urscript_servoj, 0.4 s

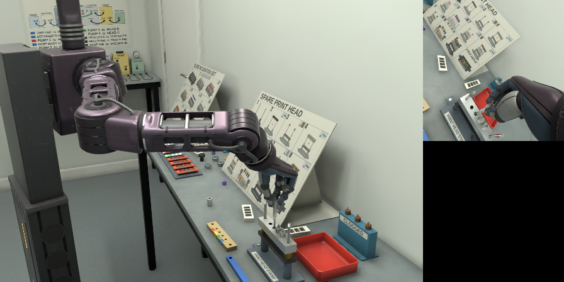R joints 101 118 -99 82 110 -61 -46, 245 -612 160, 1 -1 -100, 100 5 1, 5, tips 13 31 105, 20 48 105, 5 49 105, -8 36 47, -18 35 42. Torso joints 719. Base. Camera -289 -1178 559, 53 79 -33, 82 -57 -3
servoj([1.7659, 2.0612, -1.7355, 1.4276, 1.9193, -1.0602, -0.7957])
rq_move(239)
set_thumb([0.013, 0.031, 0.105])
set_index([0.020, 0.048, 0.105])
set_middle([0.005, 0.049, 0.105])
set_ring([-0.008, 0.036, 0.047])
set_little([-0.018, 0.035, 0.042])
set_torso([0.719])
set_base([0.000, 0.000, 0.0000])

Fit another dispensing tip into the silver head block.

servoj([1.7833, 2.0604, -1.8013, 1.4183, 1.9328, -1.0151, -0.8228])
rq_move(255)
set_thumb([0.014, 0.041, 0.102])
set_index([0.019, 0.043, 0.103])
set_middle([0.005, 0.044, 0.103])
set_ring([-0.009, 0.035, 0.048])
set_base([0.000, 0.000, -0.0002])
